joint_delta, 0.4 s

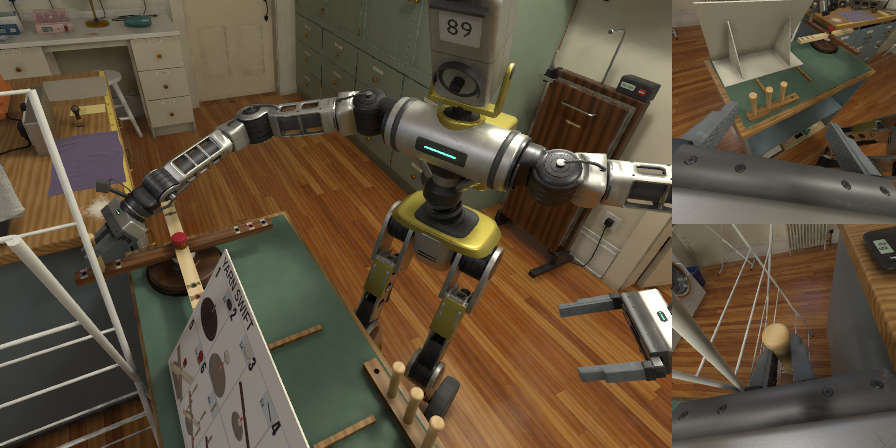R joints 69 58 -78 61 -128 25 37, 669 -518 141, 83 -20 -52, -23 -97 0, 17. L joints 60 110 -64 109 -22 63 -85, 351 365 285, 41 -77 -49, -90 -43 -7, 110. Torso joints 408. Base. Camera 873 288 783, -63 -45 -63, -62 79 5

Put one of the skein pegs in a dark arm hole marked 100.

R503497499494513504488484 L500499501500499500501500 B500500500
